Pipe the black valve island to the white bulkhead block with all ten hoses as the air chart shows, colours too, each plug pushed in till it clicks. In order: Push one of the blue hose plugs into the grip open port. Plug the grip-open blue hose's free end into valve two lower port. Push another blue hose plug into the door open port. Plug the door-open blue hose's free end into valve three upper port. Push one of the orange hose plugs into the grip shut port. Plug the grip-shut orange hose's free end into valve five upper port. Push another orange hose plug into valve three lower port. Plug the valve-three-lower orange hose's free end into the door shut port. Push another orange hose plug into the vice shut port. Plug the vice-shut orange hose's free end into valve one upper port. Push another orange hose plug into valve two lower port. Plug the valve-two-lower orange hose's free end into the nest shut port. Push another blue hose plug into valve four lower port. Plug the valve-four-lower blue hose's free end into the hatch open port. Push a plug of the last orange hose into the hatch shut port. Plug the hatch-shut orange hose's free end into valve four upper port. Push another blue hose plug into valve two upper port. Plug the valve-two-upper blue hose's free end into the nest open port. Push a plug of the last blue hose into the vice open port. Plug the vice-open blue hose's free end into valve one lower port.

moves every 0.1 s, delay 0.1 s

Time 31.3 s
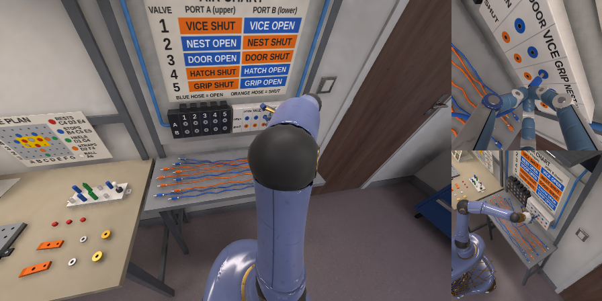C541 R551590405483564575577461550000t500494647i507506647m493507648e519539289 E490541

R500501503
R500501503
R500500503
R499499503
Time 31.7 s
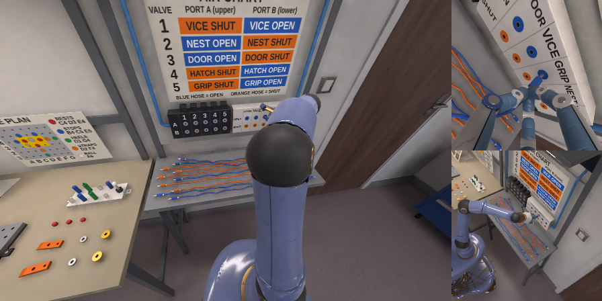C541 R551591406483564575577461550000t500494647i507506647m493507648e518540291 E490541

hold
hold
hold
R499500505
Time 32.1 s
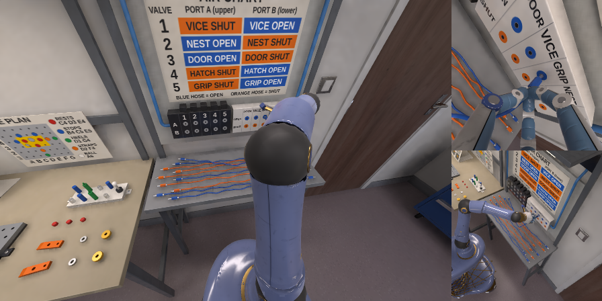C541 R551590407484564575577461550000t500494647i507506647m493507648e518540291 E490541

R498500509501500500500
R498501512
R498500513
R497500514
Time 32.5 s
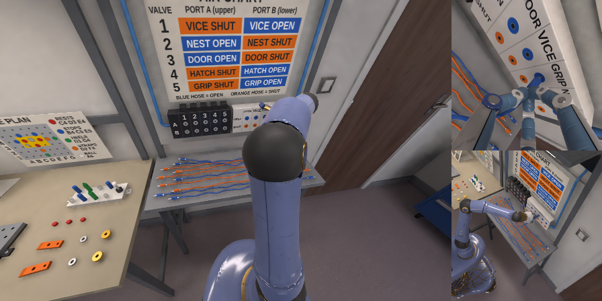C541 R550590409484563576577460550000t500494647i507506647m493507648e517541295 E490541

R496501516
R497501513
R497502511i501498500
R498502506i502499500
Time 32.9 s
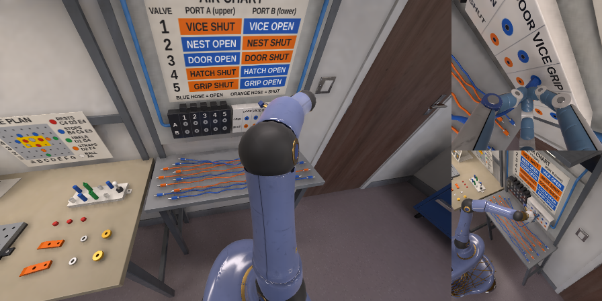C541 R550590412484564575577461550000t500494647i506504646m492505648e516542298 E490541

R498502500i503499500
R499502497i502499500
R500501496i500499500
R500501497i499499500
